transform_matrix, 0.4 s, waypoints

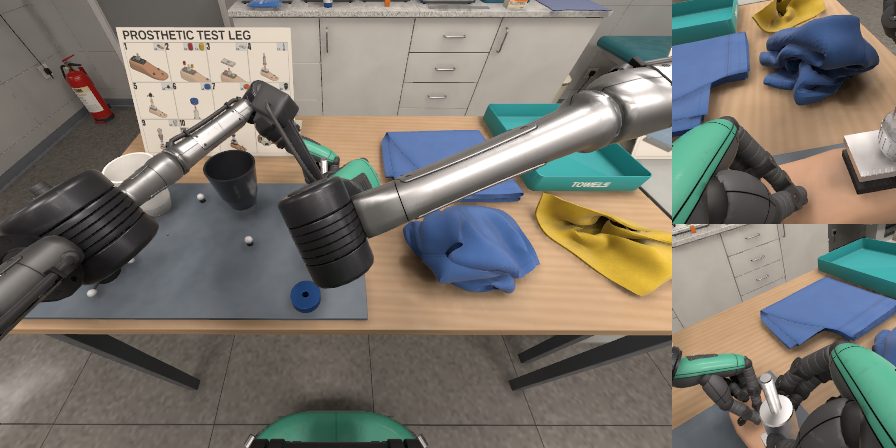R 448 18 983, 55 44 -71, 62 -78 0, 22, tips 11 30 123, 24 66 126, 6 68 126, -9 40 59, -21 40 53. L 550 24 860, -46 -9 -88, -18 98 -1, 0, tips 23 -45 124, 16 -52 126, 6 -44 65, -10 -43 58, -22 -41 52. Base. Head 0 42. Camera 146 1 1266, 64 0 -77, 0 -100 0
right matrix: 0.557 0.621 0.552 0.448 0.437 -0.784 0.440 0.018 0.706 -0.004 -0.708 0.983; gripper: 0.022; thumb: 0.011 0.030 0.123; index: 0.024 0.066 0.126; middle: 0.006 0.068 0.126; ring: -0.009 0.040 0.059; little: -0.021 0.040 0.053
left matrix: -0.869 -0.175 -0.463 0.550 -0.149 0.984 -0.092 0.024 0.472 -0.011 -0.882 0.860; gripper: 0.000; thumb: 0.023 -0.045 0.124; index: 0.016 -0.052 0.126; middle: 0.006 -0.044 0.065; ring: -0.010 -0.043 0.058; little: -0.022 -0.041 0.052
base: 0.000 0.000 0.000
head: 0.000 0.732

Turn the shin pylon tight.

right matrix: 0.648 0.406 0.644 0.449 0.293 -0.914 0.282 0.016 0.703 0.006 -0.711 0.982; gripper: 0.007; thumb: 0.021 0.061 0.110; index: 0.021 0.045 0.118; middle: 0.005 0.048 0.117; ring: -0.010 0.041 0.057; little: -0.021 0.041 0.051
left matrix: -0.869 -0.176 -0.463 0.549 -0.154 0.984 -0.084 0.026 0.471 -0.002 -0.882 0.850; thumb: 0.016 -0.050 0.122; index: 0.017 -0.043 0.123; ring: -0.010 -0.043 0.057
